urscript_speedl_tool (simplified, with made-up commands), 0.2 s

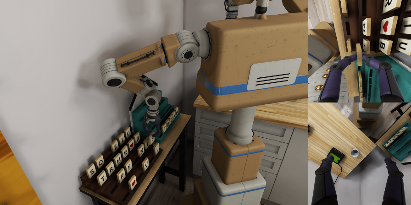R 411 342 1194, 0 100 0, -98 0 -18, 126, tips 0 -74 146, 0 74 147. L -58 715 865, -11 99 7, -88 -13 46, 7, tips 0 12 146, 0 -12 146. Base. Camera 1646, -3 51 86, 100 6 0

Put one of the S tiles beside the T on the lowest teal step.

right: speedl(in_tool([-0.002, 0.001, 0.000, 0.00, 0.00, 0.00]), a=5)
right: rq_move(0)
right: set_thumb([0.000, 0.000, 0.000])
right: set_index([0.000, 0.000, 0.000])
left: speedl(in_tool([-0.176, -0.001, 0.042, 0.01, 0.01, 0.00]), a=5)
left: rq_move(255)
left: set_thumb([0.000, 0.000, 0.000])
left: set_index([0.000, 0.000, 0.000])
set_base([0.000, 0.000, 0.00])
